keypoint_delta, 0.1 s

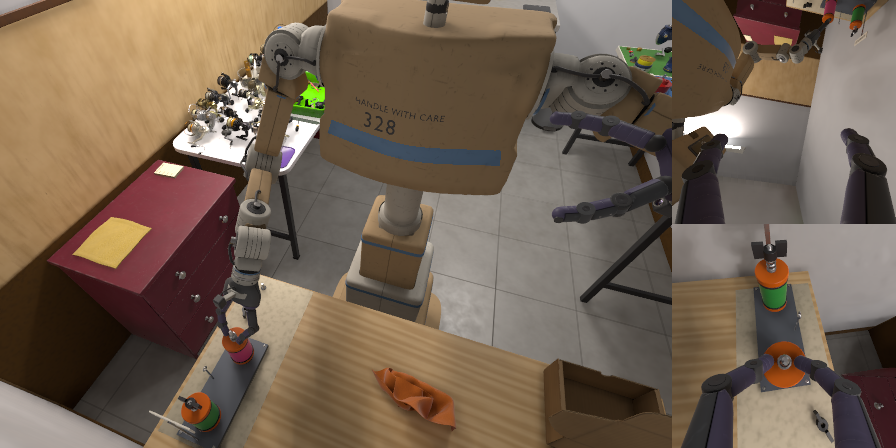R -250 761 334, -28 83 -49, -87 0 49, 23, tips 0 -20 146, 0 19 146. L 268 263 326, -93 21 32, -27 21 -94, 126, tips 0 75 146, 0 -74 147. Base. Camera 886, -1 75 66, 100 2 0

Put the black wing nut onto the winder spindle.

R502490510506501496493501503t500497500i500504500 L500500500500500499500500500 B500500500
